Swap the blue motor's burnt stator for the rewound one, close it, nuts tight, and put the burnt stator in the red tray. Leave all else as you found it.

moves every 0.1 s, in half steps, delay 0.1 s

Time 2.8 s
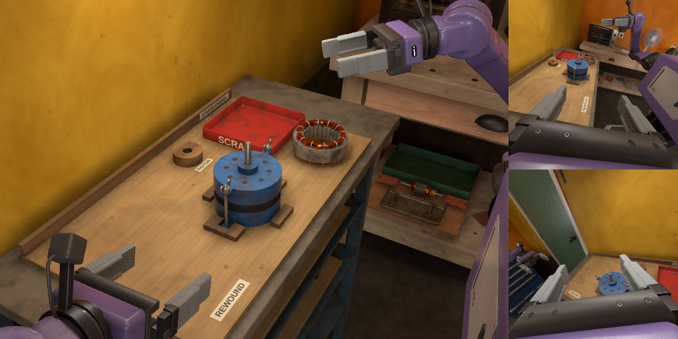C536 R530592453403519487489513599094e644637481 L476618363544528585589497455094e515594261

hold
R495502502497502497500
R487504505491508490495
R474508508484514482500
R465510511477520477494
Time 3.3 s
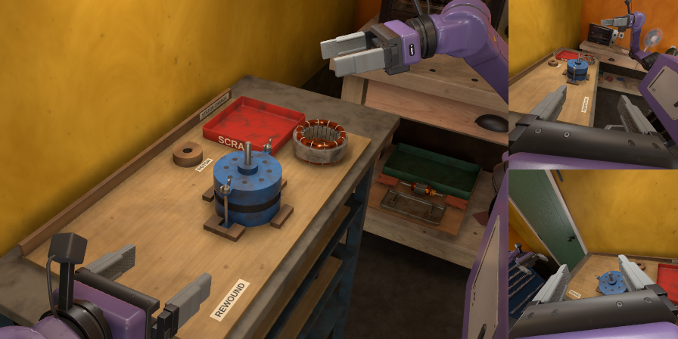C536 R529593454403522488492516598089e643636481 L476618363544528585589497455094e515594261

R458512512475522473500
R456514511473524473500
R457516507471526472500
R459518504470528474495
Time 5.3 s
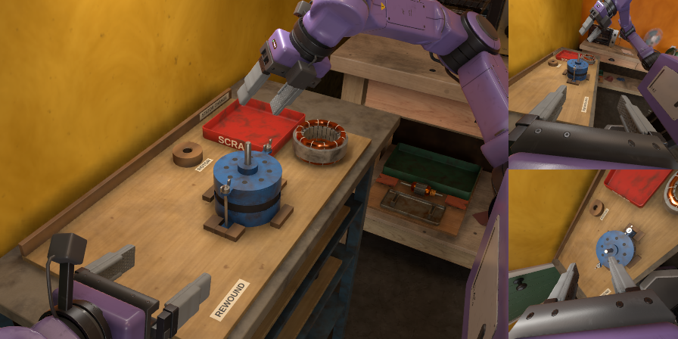C536 R501612450449584517584545530056e596598483 L476619363544528585589497455094e515594261

R481528483482538477500
R481528483484538478500
R481528483483538479500
R480528480483538479494
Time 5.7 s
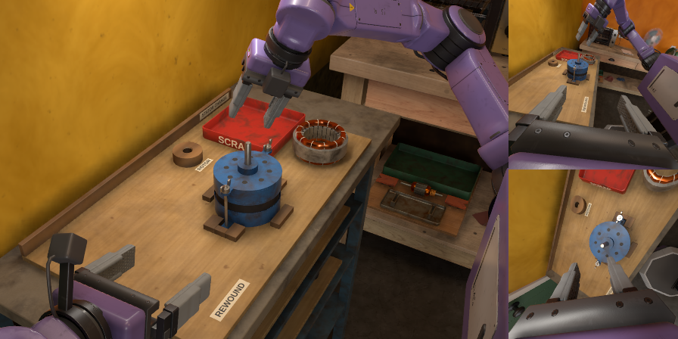C536 R498617447465592518594534505051e586594479 L476619363544528585589497455094e515594261

R478528480481538479500
R479526478481538479500
R477526477481538479500
R476526476481538479495
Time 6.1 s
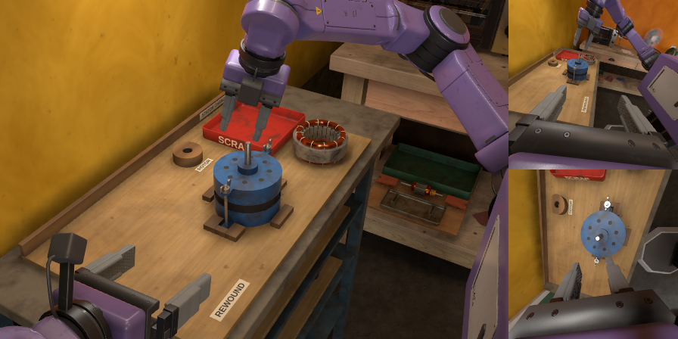C536 R494622444481597514596522481045e578592474 L476619363544528585589497455094e515594261

R474530475481536479500
R474532475480536480500
R477540479483530484500
R483550484485524489500
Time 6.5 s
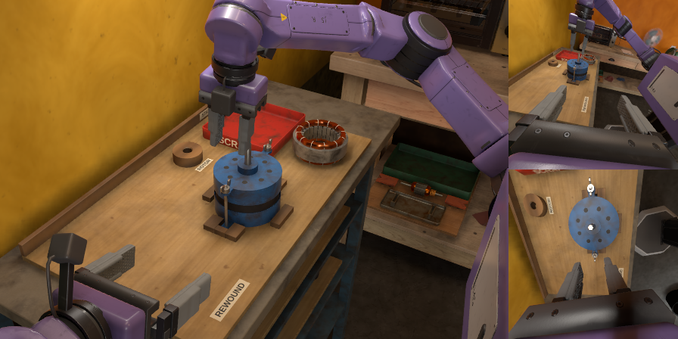C536 R490627440495600505591506459040e569593468 L476619363544528585589497455094e515594261

R490554489490514493500
R495550496
R498536499
hold
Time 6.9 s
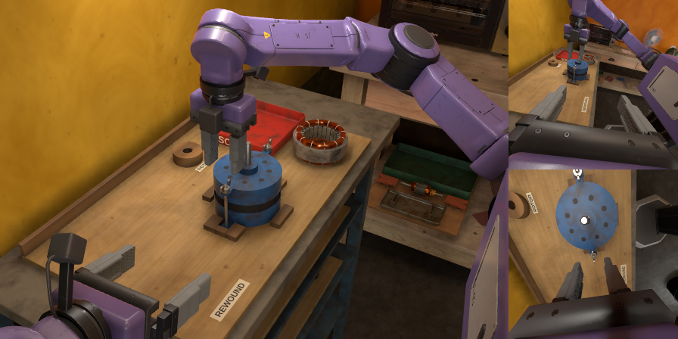C536 R488635438500600500587500451040e565598468 L476619363544528585589497455094e515594261

R500506500500500500500
hold
hold
R502518501
R502536501
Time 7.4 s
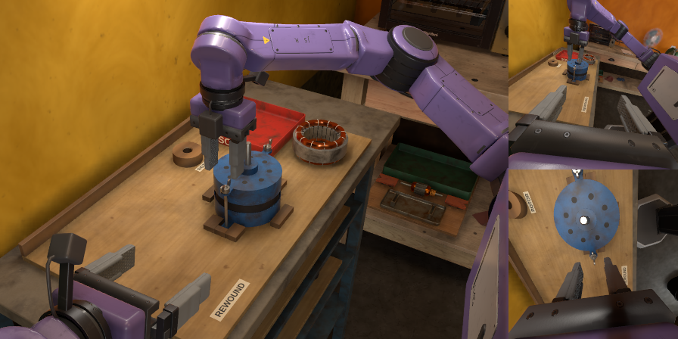C536 R488637438500600500587500451040e564599469 L476619363544528585589497455094e515594261

R501546503e498530514
R501544503
R501536503
R502530501
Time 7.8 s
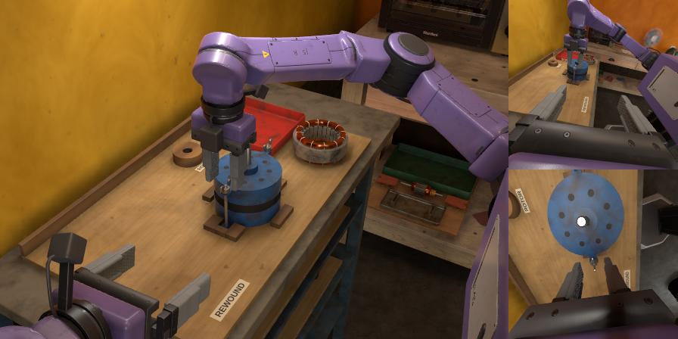C536 R488644438500600500587500451040e564603471 L476618363544528585589497455094e515594261

R500520500
hold
hold
R500500500500500500460
